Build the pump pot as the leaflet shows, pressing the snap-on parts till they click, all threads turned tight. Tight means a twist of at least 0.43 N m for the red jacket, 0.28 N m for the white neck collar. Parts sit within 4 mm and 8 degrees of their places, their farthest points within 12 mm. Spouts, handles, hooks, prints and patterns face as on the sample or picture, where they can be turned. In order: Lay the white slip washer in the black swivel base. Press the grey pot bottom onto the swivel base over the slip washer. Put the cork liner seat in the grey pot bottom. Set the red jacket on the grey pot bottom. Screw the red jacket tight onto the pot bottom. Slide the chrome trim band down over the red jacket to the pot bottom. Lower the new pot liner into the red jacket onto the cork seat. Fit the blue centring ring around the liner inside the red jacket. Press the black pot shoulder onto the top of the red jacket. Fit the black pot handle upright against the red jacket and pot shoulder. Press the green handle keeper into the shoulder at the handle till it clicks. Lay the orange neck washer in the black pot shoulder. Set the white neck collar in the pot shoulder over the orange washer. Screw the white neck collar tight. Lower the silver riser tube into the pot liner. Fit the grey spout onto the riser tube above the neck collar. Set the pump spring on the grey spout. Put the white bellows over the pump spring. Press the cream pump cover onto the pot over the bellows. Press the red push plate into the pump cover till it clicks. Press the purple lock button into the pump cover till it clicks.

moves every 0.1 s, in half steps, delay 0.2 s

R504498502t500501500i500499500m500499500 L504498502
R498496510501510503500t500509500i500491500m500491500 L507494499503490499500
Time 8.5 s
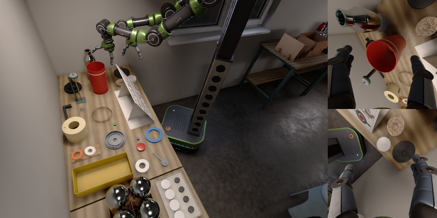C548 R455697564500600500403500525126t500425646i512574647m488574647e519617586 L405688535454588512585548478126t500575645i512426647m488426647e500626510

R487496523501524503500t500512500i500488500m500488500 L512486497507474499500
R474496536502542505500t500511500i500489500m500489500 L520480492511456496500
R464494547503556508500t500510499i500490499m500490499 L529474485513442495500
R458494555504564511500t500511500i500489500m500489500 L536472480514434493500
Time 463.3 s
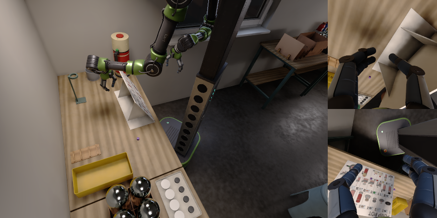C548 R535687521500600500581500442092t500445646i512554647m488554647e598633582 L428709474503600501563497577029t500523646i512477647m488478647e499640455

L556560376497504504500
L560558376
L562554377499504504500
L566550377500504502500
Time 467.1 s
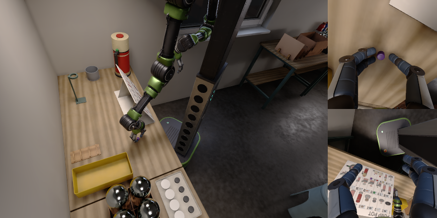C548 R535687521500600500581500442092t500445646i512554647m488554647e598633581 L482756410500600499572500569029t500523646i512478647m488478647e512641445

Lt500494500i500506500m500505500
Lt500494500i500506500m500505500
Lt500494500i500506500m500505500
Lt500494500i500506500m500505500
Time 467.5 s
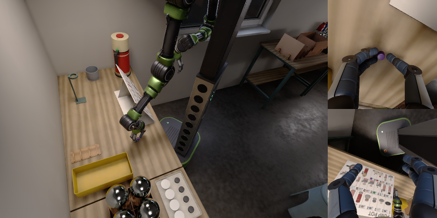C548 R535687521500600500581500442092t500445646i512554647m488554647e598633581 L482756410500600499572500569017t500517646i512483647m488483647e512641445

Lt500499500i500503500m500501500
Lt500496498i500503499m500503499
Lt500492496i500505497m500506497
L500496500t500491496m500507497
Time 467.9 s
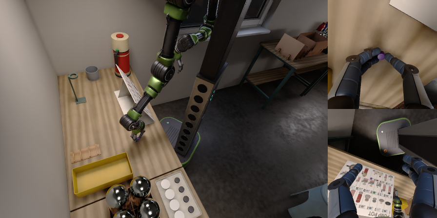C548 R535687521500600500581500442092t500445646i512554647m488554647e598633581 L482756410500600499572500569010t500513647i512488648m488485647e512641445

L500474500t500493497i500504498m500506498
L496450501502506500500t500494498
L482438511502522500500
L466440521502542498500i500505498
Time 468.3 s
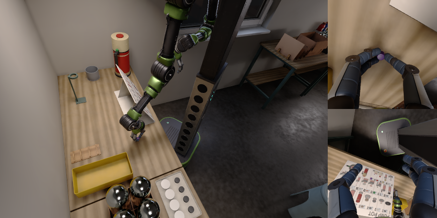C548 R535687521500600500581500442092t500445646i512554647m488554647e598633581 L482755410500600499572500570008t500512645i512488647m488486647e513641445

L445446535502558498500t500493497m500507497
L429452545502568498500t500492497i500506498
L417456557502572500500m500508497
L414456564502574500500
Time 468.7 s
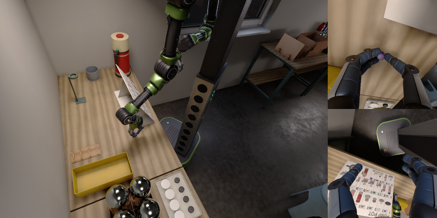C548 R535687521500600500581500442092t500445646i512554647m488554647e598633581 L478746413501600500584499555008t500512645i512488646m488486647e516642450

L413458570502574502500
L412458574502576502500
L413456579502576502500
L414456585502576502500
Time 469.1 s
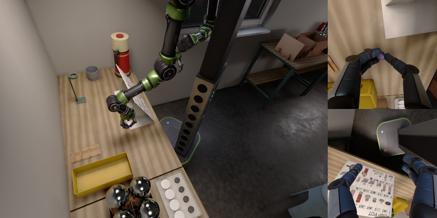C548 R535687521500600500581500442092t500445646i512554647m488554647e598633581 L464738423501600501599499516008t500512645i512488646m488486647e515642451

L418454589504574503500
L419454594504574503500
L423452596503574505500
L426450599503574505500
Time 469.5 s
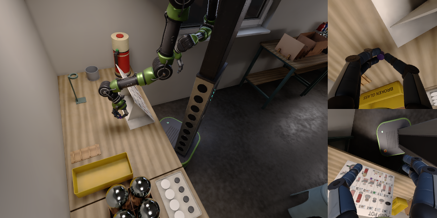C548 R535687521500600500581500442092t500445646i512554647m488554647e598633581 L449731436501600501596500473008t500512645i512488646m488486647e511642451

L429448604501574504500
L433446608502574502500
L440442613502574502500
L449440617502574502500
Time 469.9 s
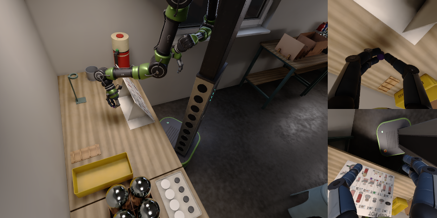C548 R535687521500600500581500442092t500445646i512554647m488554647e598633581 L436723452499600502577502436008t500512645i512488646m488486647e505641454

L459438621500572502500
L467436622500568502500
L472434625500566502500
L479432624500564500500
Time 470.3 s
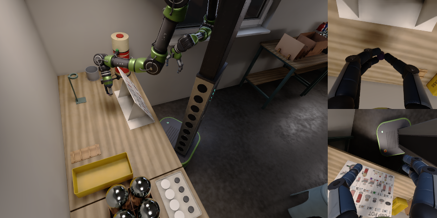C548 R535687521500600500581500442092t500445646i512554647m488554647e598633581 L428715469499600503548503412008t500512645i512488646m488486647e500640459

L481430625498562500500
L485426623498560500500
L487424622498558500500
L492424620500558500500
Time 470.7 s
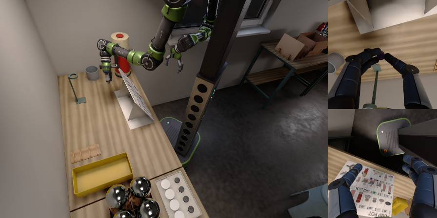C548 R535687521500600500581500442092t500445646i512554647m488554647e598633582 L423703492500600502508502400008t500512645i512488646m488486647e496638466

L496424621500558500500
L499424622500556500500
L501424622500556500500
L503424622500556500500
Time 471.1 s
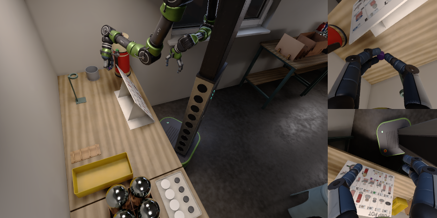C548 R535687521500600500581500442092t500445646i512554647m488554647e598633582 L421691512500600501475501403008t500512645i512488646m488486647e492635474

L506424621500558500500
L510424621500558500500
L512426622500558500500
L512426622502558500500
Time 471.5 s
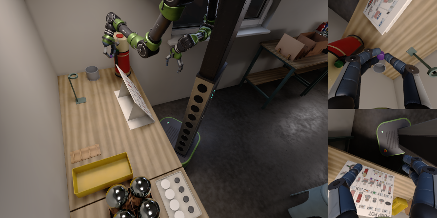C548 R535687521500600500581500442092t500445646i512554647m488554647e598633582 L421679532501600500445500416008t500512645i512488646m488486647e489631485

L513428624502560500500
L516434622502562500500
L517450616502564500500
L514470606502560502500
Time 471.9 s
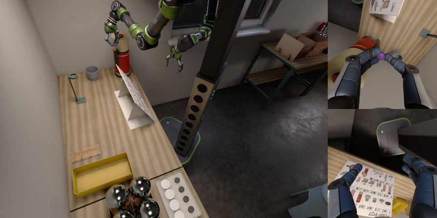C548 R535687521500600500581500442092t500445646i512554647m488554647e598633582 L422667553501600499421500439008t500512645i512488646m488486647e487625496

L512492583502552502500
L510506559502540502500
L505510529502526500500
L502504513
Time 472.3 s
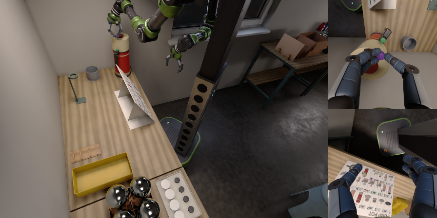C548 R535687521500600500581500442092t500445646i512554647m488554647e598633582 L424661569500600499406500466008t500512645i512488646m488486647e487619505

hold
hold
hold
hold
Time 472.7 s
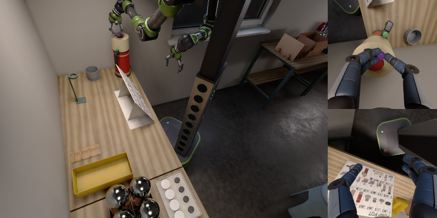C548 R535687521500600500581500442092t500445646i512554647m488554647e598633582 L425662576500600500402500480008t500512645i512488646m488486647e487619506

hold
L501498494
hold
hold
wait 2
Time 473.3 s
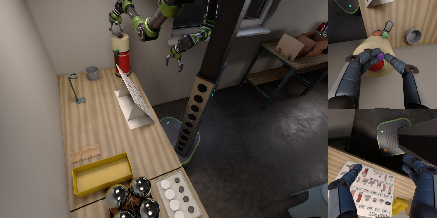C548 R535687521500600500581500442092t500445646i512554647m488554647e598633582 L425662575500600500402500480008t500512645i512488646m488486647e487619505

L503502496500500498500
L503506494501500494500
L501510494
L501512496
L501512496500500498500
L500514498
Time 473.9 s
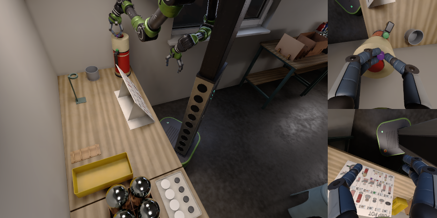C548 R535687521500600500581500442092t500445646i512554647m488554647e598633582 L425663575502600500402502480008t500512645i512488646m488486647e487619505

L501514496
L500514498
hold
hold
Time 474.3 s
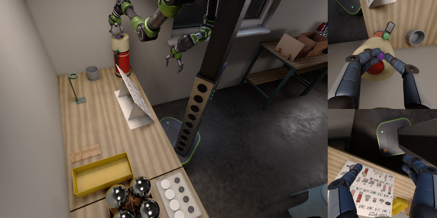C548 R535687521500600500581500442092t500445646i512554647m488554647e598633582 L425665575503600500402503480008t500512645i512488646m488486647e487619505

hold
hold
Lt500496499i500503499m500505499
Lt500499500i500501500m500501500
Lt500501500i500499500m500499500
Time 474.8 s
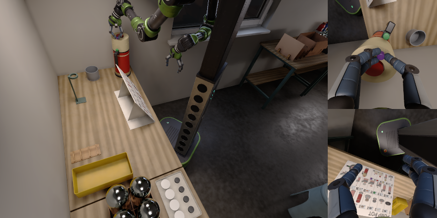C548 R535687521500600500581500442092t500445646i512554647m488554647e598633582 L425667575503600500402503480008t500512645i512488646m488486647e487619505

L501496496t500503500i500497500m500497500
L501480496t500504500i500496500m500496500
L505466497t500508500i500492500m500493500
L520464501500500502500t500514500i500486500m500488500
